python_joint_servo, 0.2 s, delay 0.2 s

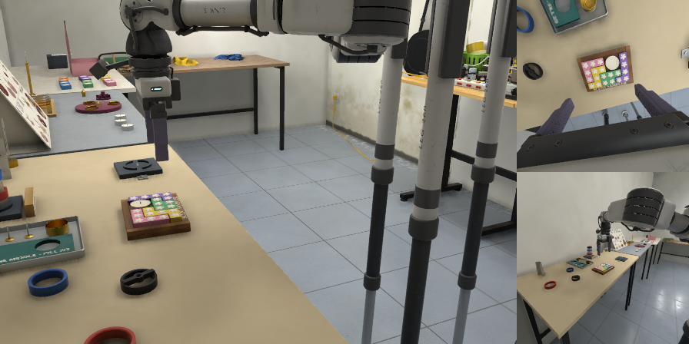R joints -86 99 87 112 80 89 137, 635 225 149, 0 0 -100, 28 -96 0, 110. Torso joints 631. Base. Camera 483 1067 392, -3 -94 -33, -100 3 -1
arm.servo_j([-1.509, 1.732, 1.518, 1.963, 1.405, 1.559, 2.396])
arm.gripper.move(0.110)
torso.move(0.631)
base.move(0.000, 0.000, 0.000)

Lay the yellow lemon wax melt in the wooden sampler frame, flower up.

finish()
